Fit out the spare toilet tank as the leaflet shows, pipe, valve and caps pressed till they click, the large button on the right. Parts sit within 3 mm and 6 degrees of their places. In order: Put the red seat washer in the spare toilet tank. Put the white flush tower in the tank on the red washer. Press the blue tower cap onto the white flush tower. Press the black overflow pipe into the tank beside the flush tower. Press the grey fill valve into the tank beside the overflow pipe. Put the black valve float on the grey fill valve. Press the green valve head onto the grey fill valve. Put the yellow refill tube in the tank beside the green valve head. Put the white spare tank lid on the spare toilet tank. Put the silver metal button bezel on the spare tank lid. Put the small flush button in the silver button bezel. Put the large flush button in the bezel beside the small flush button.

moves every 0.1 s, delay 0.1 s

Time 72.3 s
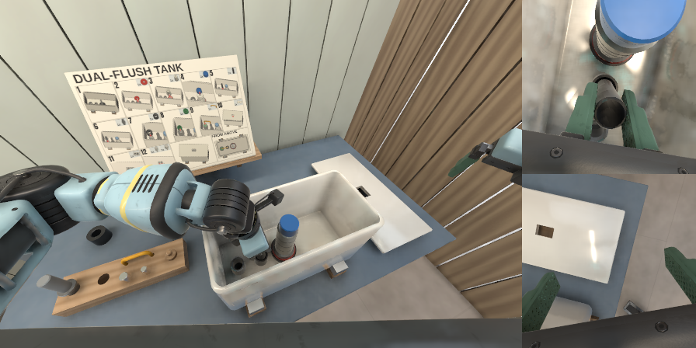C547 R617574309524594525572500430110e644539233 L501616301529595512535501406025e408563296 E499547

L499508500
L499505500
L500501501
L500498500
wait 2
L500498500500500500515
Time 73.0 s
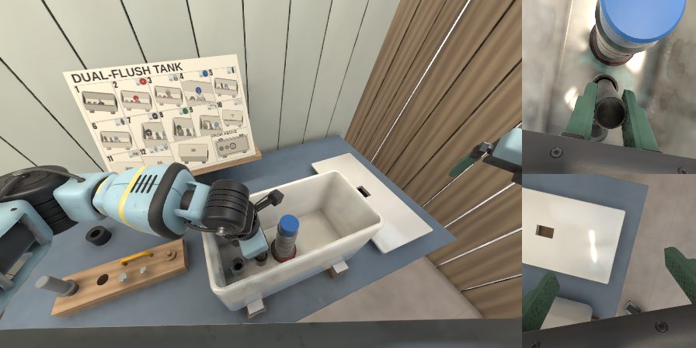C548 R617573309524594525572500430110e644539232 L501616300529595512535501406025e408563296 E499547

hold
L499499500
hold
L500493500
L500480500
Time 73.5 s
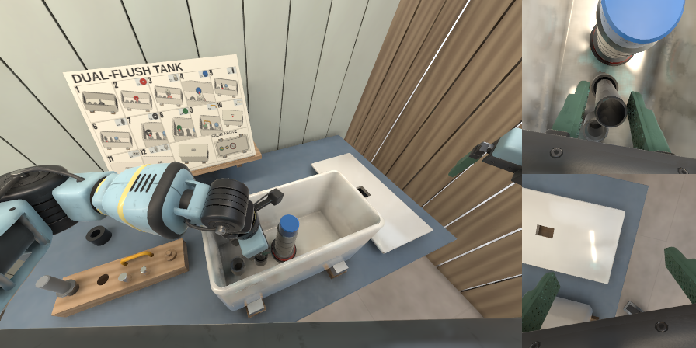C548 R617574309524594525572500430110e644539233 L501615300529595512535501406040e408562296 E499547

L494467499499498501500e496478503
L485459498498495501500e489473500
L475459497498493501512e479474495
L464465496497490502500
L455472498496487503500
